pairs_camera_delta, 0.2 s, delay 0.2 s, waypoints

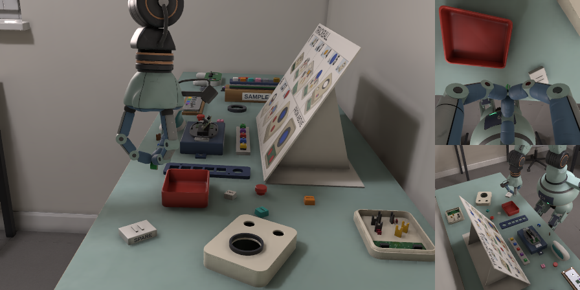R -105 29 745, -4 98 21, -35 18 -92, 4, tips 0 -10 133, 9 6 133, -9 5 133. Base. Camera 375, 2 -94 -35

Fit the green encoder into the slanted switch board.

position x=+13 y=-36 z=+96 rotation rx=-12.2 ry=-35.2 rz=-13.7 grip=-4 thumb thumb_x=+0 thumb_y=+7 thumb_z=-5 index index_x=-10 index_y=-7 index_z=-8 middle middle_x=+10 middle_y=-7 middle_z=-9 | base forward=+0 left=+0 turn_left=+0.0
